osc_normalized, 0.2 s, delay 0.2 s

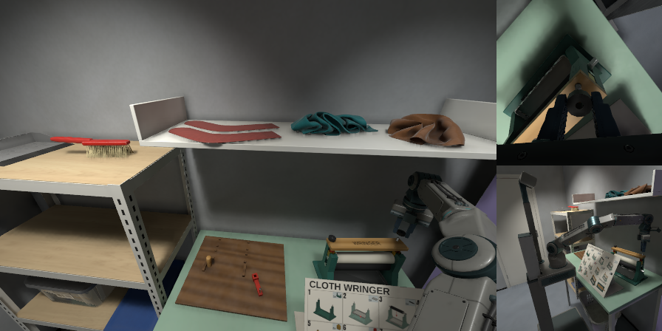R 621 -381 267, 0 0 -100, -60 -80 0, 27. Base. Camera 15 160 808, 90 10 -42, 11 -99 0

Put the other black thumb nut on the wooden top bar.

[0.003, -0.005, -0.032, 0.000, 0.000, 0.000, 0.99, 0.000, 0.000, 0.000]
